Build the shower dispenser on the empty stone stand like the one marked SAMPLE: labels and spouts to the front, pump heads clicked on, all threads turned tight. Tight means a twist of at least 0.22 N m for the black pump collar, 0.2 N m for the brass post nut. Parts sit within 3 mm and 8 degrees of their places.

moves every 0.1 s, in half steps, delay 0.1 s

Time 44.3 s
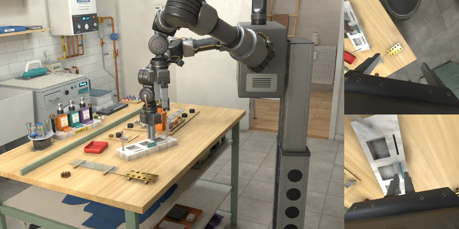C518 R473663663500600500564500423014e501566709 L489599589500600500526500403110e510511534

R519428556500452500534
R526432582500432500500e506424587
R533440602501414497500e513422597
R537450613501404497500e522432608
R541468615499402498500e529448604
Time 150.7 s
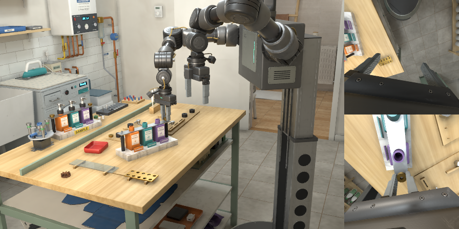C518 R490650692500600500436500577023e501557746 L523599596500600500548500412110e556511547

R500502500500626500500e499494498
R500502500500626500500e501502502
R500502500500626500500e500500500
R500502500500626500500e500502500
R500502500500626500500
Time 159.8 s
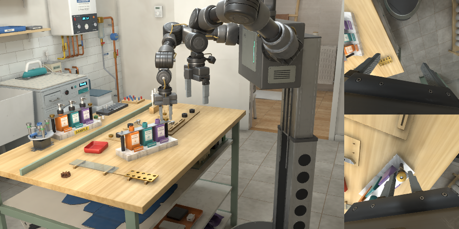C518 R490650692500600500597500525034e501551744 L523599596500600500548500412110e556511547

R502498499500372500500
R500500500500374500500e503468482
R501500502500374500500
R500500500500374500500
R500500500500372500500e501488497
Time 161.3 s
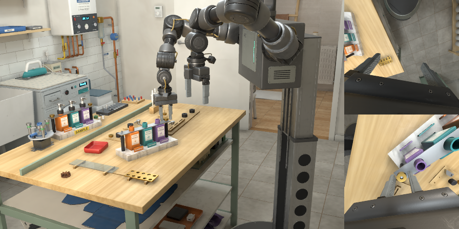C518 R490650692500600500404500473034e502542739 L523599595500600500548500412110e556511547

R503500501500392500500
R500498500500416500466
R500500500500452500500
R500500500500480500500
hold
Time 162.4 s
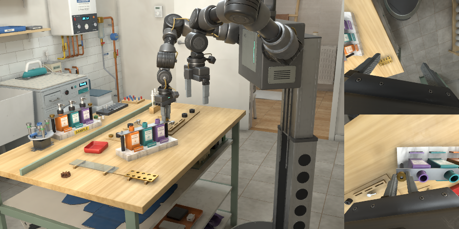C518 R490650692500600500430500429023e502542739 L523599595500600500548500412110e556511547

R500500500500626500500
R500500500500628500500
R500500500500628500500
R500500500500626500500
R500500500500626500500
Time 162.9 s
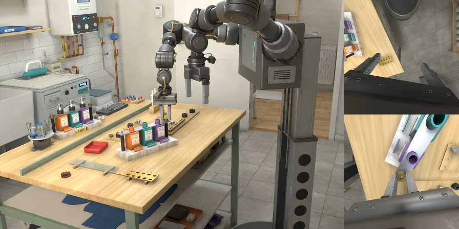C518 R490650692500600500404500529023e502549744 L523599595500600500548500412110e556511547

R500500500500628500500e499524511
R500500500500628500500
R500500500501626502500
R500500500501626502500e501510504
R500500500500628500500e500500500
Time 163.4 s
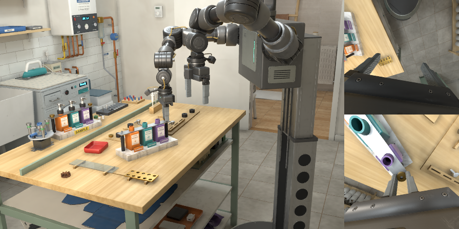C518 R490650692500600500481500598023e501556747 L523599595500600500548500412110e556511547

R500500500500628500500e500498500
R500500500500626500500e500498500
R500500500500626500500
R500500500500628500500e500500500
R500500500500628500500e499498498
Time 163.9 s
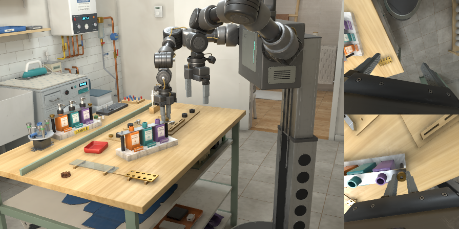C518 R490650692500600500571500570023e502557747 L523599595500600500548500412110e556511547

R500500500500628500500e499494498
R500502500500628500500e500500500
R500502500500628500500e499498498
R500502500500626500500e499500498
R500502500500624500500
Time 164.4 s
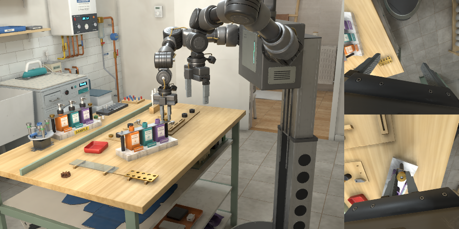C518 R490650692500600500591500459023e501556746 L523599595500600500548500412110e556511547

R500502500500608500500
R500502500500586500511
R500500500500550500500
R500500500500520500500
R500500500
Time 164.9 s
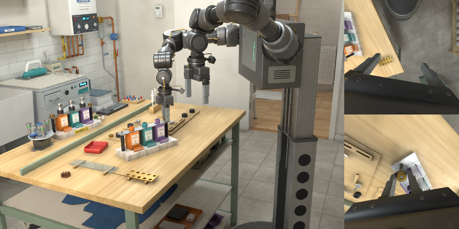C518 R490650692500600500532500405034e502560747 L523599596500600500548500412110e556511547

R501500502500492500500e500490500
R501500502500454500500
R502498499500412500500
R502500499500388500500
R499500498500382500500e497474490
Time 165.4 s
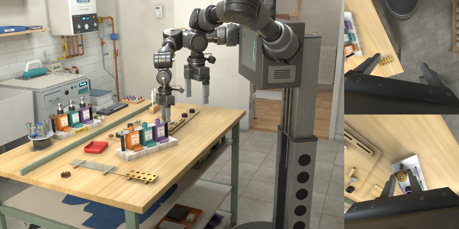C518 R490650693500600500549500413034e502558747 L523599596500600500548500412110e556511547

R500500500500382500500
R500498500500382500500
R500498500500382500500e500472492
R501500502500382500500
R501500502500382500500
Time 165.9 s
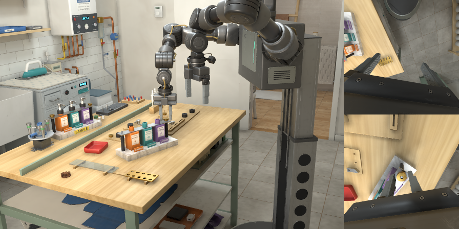C518 R490650692500600500600500504034e501552745 L523599595500600500548500412110e556511547

R500500500500380500500e502474485
R500500500500380500500
R500498500500382500500
R500500500500382500500e503474482
R500500500500382500500
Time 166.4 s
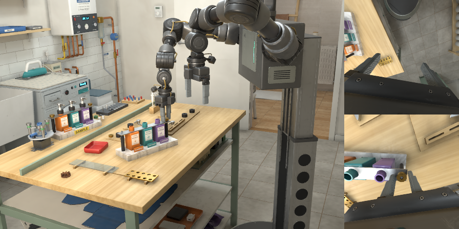C518 R490650692500600500557500582034e502545741 L523599595500600500548500412110e556511547

R500500500500382500500e501490491
R502498499500382500500
R501500502500382500500e499504504
R501500502500382500500
R500500500500382500500e499506504
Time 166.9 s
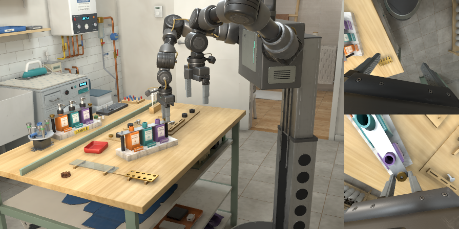C518 R490650692500600500452499588034e502542739 L523599595500600500548500412110e556511547

R500498500500380500500
R500500500499382498500e499504504
R500500500500384500500
R500500500500400500500e499506509
R500500500500420500466
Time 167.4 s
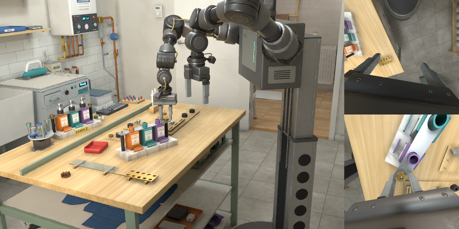C518 R490650692500600500400500506034e502542739 L523599595500600500548500412110e556511547

R500500500500454500500
R500500500500482500500
hold
hold
hold
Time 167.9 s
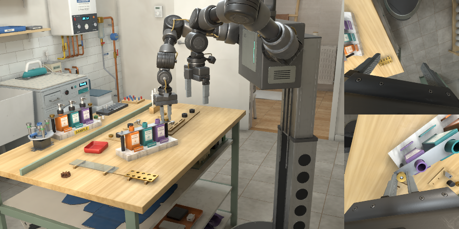C518 R490651692500600500405500469024e502542739 L523599595500600500548500412110e556511547

R500500500500546500500
R500500500500594500500
R500500500500622500500
R500500500500622500500
R500500500498624501500
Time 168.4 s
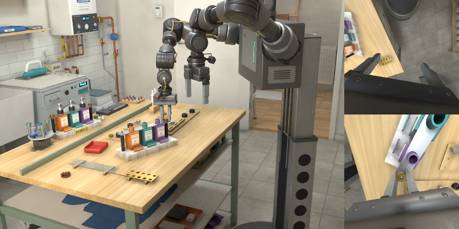C518 R490651692500600501404500529024e502546741 L523599595500600500548500412110e556511547

R500500500498624501500
R500500500500624500500
R500500500500624500500e500522508
R500500500500624500500
R502500499500624500500
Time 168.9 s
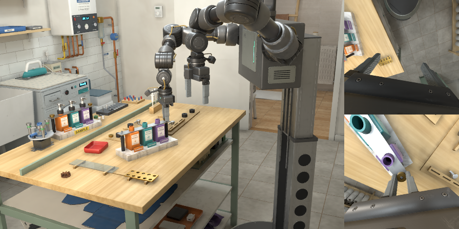C518 R490651692500600500479500598023e501553745 L523599596500600500548500412110e556511547

R502500499500622500500
R502500499500616500500e501506502
R502500499500588500500e499494496
R502500499500554500500
R502500499500536500500
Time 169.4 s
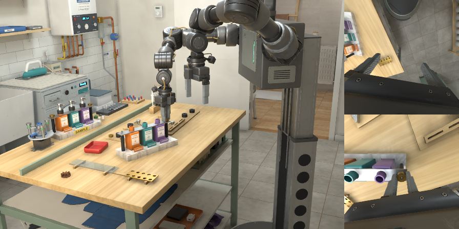C518 R490651692500600500561500579023e501556746 L523599596500600500548500412110e556511547

R502500499500530500500
R502500499500530500500
R502500499500530500500
R502500499500532500500
R502500499500532500500e499490496
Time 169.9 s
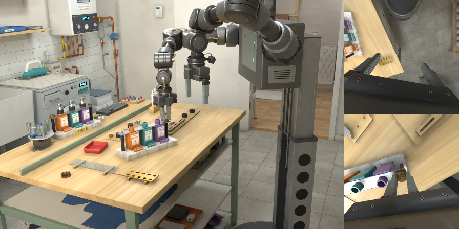C518 R490651692500600500580500560023e502558747 L523599596500600500548500412110e556511547

R502500499500532500500e498480492
R502500499500530500500
R502500499500524500500
R502500499500518500500
R502500499500516500500
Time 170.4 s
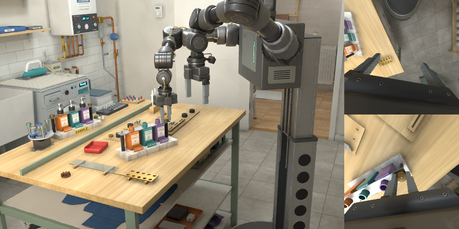C518 R490651692500600500592500539023e501556746 L523599595500600500548500412110e556511547

R500500500500498500500
R500500500500494500500
hold
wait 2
R500500500500500500511
hold
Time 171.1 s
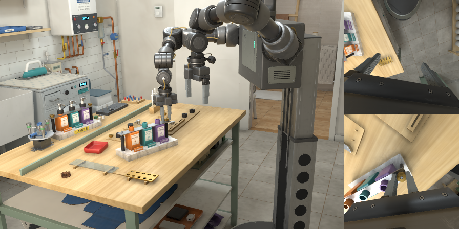C518 R490651692500600500592500538023e501556746 L523599596500600500548500412110e556511547

hold
hold
R502498499
R503490501
R501478502
R499462504500496500500e501462504
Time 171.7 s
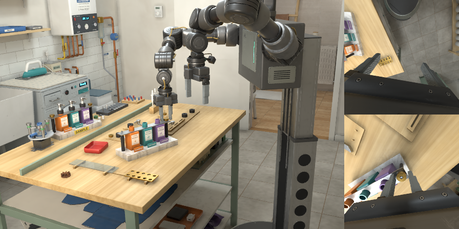C518 R490650692500600500592500538034e501556746 L523599595500600500548500412110e556511547

R499450511500492500508e502444508
R499454532500478500500e506440525
R499468557500462500500
R498494589500440500500
R494512611500424500500
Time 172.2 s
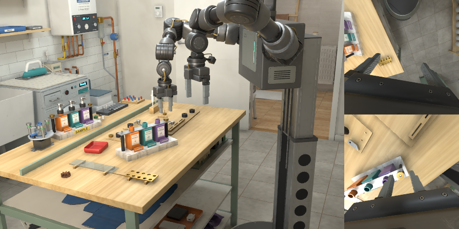C518 R490641698500600500586500551042e502545751 L523599595500600500548500412110e556511547

R494526623499416498500
R494530623499414498500
R494530623500412500500e531500593
R496530623501410502500
R497530625500410500500e542516594
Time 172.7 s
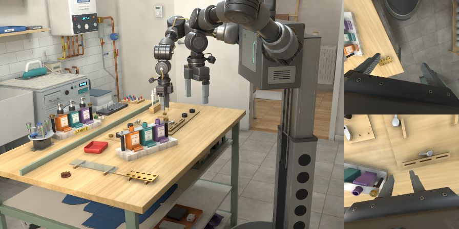C518 R489646727500600500533500594042e508544775 L523599596500600500548500412110e556511547

R495532625500412500500e546532595
R495532625500412500500e551542591
R493532628501412502500e556536585
R497532626500410500500e552526572 Le502502499
R494528623500410500500e549520562
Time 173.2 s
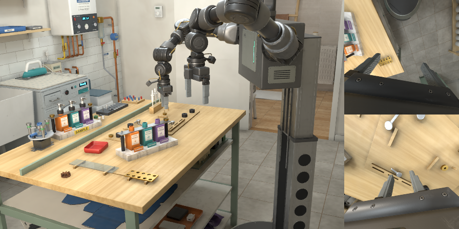C518 R487653755500600500466500594042e520551798 L523599596500600500548500412110e556511547

R493530621501412502500e545520551
R496540623501412502500e542532548
R496542614500418500500e531530532
R497544599502428499500
R497536572501448502500
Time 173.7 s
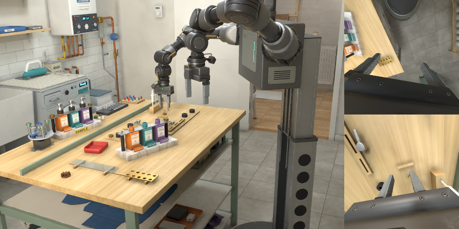C518 R486661786500600500411500546042e531557810 L523599595500600500548500412110e556511547

R497526545501466502500
R498512520
R499504504502494499500
hold
R500498500
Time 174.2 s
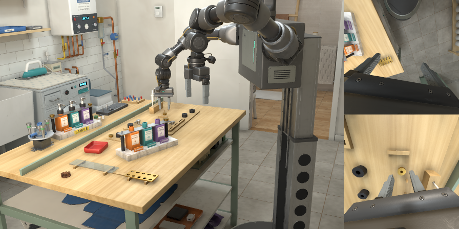C518 R486668799500600500401500514042e532560811 L523599596500600500548500412110e556511547

hold
hold
R500506500
R500514500
R502524499
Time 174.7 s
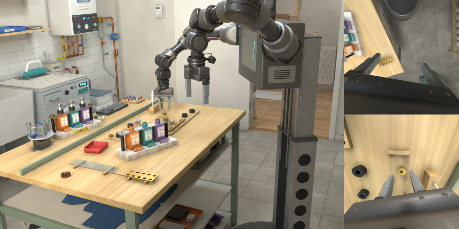C518 R486669800501600500401500513042e532560811 L523599596500600500548500412110e556511547

R500532500
R500534500
R500530500499500503500
R500520500
R502512499500500500460
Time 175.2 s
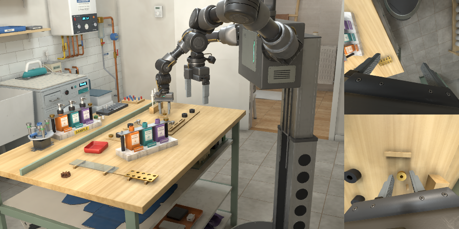C518 R486676799500600500401500513042e530565809 L523599596500600500548500412110e556511547

R499504498500500500460
R500500500500500500460
R500498500500500500468
hold
hold
R500500500
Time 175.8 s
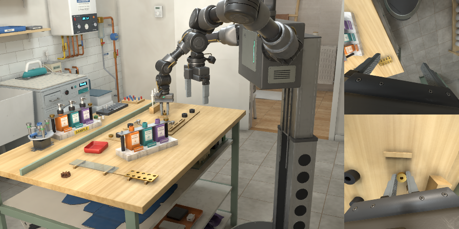C518 R486677799500600500401500513024e530566809 L523599596500600500548500412110e556511547

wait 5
R500490500
R500478500
R500456500
R502440499
R500424500
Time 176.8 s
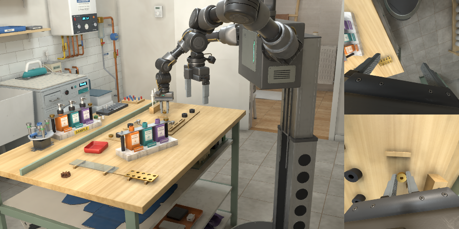C518 R486673799500600500401500513024e531563810 L523599596500600500548500412110e556511547

R502416499
R500412500
R500414500
R500422500
R500434500
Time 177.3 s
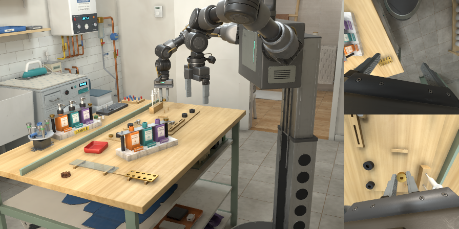C518 R486653799500600500401500513024e536552815 L523599596500600500548500412110e556511547

R500452500
R500470500
R500486500
hold
hold
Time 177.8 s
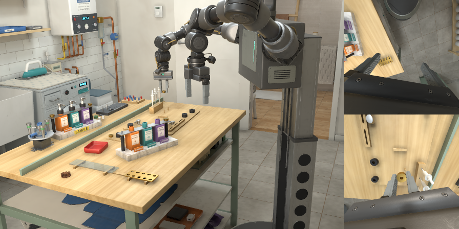C518 R486642800500600500401500513024e538547816 L523599596500600500548500412110e556511547

hold
B500500503
B500500510
B500500521
L501500498 B500500533
R498498494 B500500545
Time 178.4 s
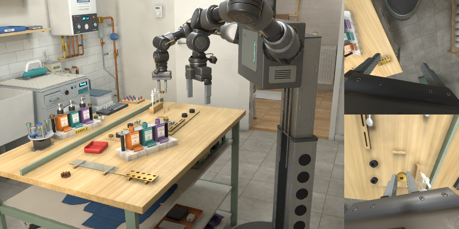C518 R482642796500600500401500511024e535547814 L525599593500600499550500414110e559511545

B500500553
L501500496 B500500562
L502500498 B500500569
R500500498 B500500574
B500500577
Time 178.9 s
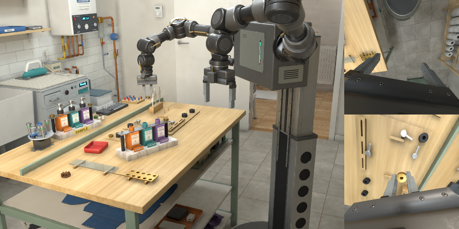C518 R464642769500600500400500493024e508547794 L542599577500600499565500424110e588511536

L502500498 B500500580
B500500582
B500500580
B500500577
B500500574
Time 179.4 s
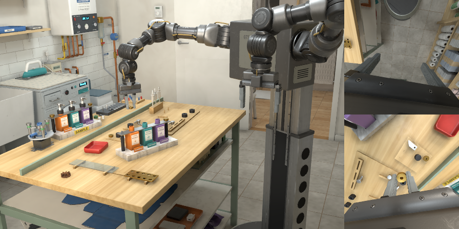C518 R443642715500600500407500462024e480547756 L578599558500600500586500448110e631511532

B500500568
B500500560
R501500503 B500500552
L499500502 B500500542
R500500504 B500500532
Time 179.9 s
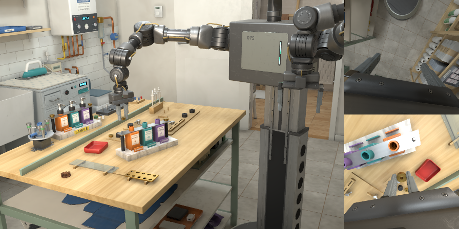C518 R440642672500600500419500441024e466547721 L608599551500600500595500470110e665511539

B500500520
R498500503 L496498502 B500500509
R498500503
hold
hold
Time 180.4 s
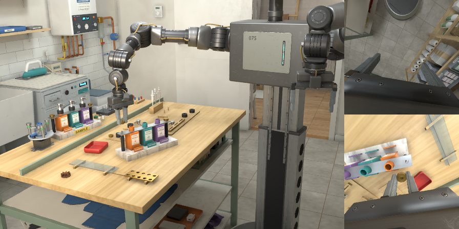C518 R440642661500600500423500436024e463547711 L616599551500600500597500476110e674511542

hold
hold
R502500489500494500500
R501504478500486500500
R502510464500478500500
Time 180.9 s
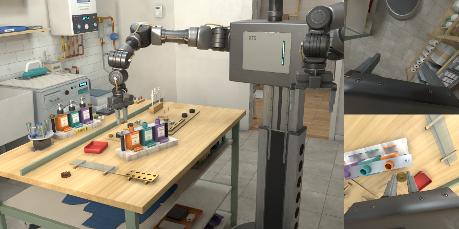C518 R440642660500600500424500435024e463547711 L616599551500600500597500476110e674511542

R503514460500474500500
R502516464500478500500
R502514476500486500500
R503510490499492502500
hold
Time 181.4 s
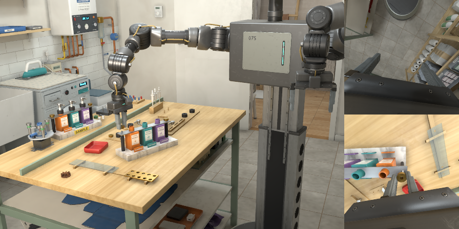C518 R441646652500600500436501423024e463548702 L616599551500600500597500476110e674511542

hold
hold
hold
hold
hold
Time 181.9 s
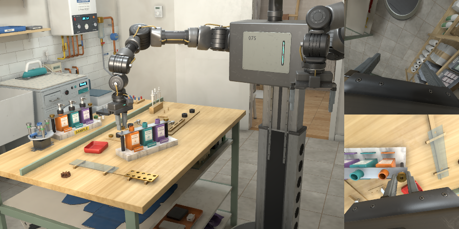C518 R441646652500600500438499422024e463549702 L616599551500600500597500476110e674511542

R498498499
hold
hold
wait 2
R502504501
R501510503
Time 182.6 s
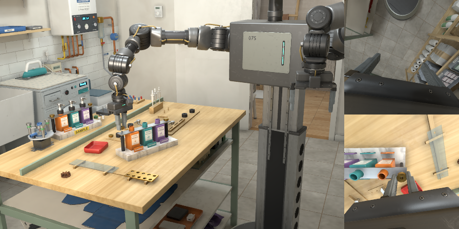C518 R441646652500600500438499422024e463548702 L616599551500600500597500476110e674511542

R499512502
R499512502
R500512500
R500512500
R500512500
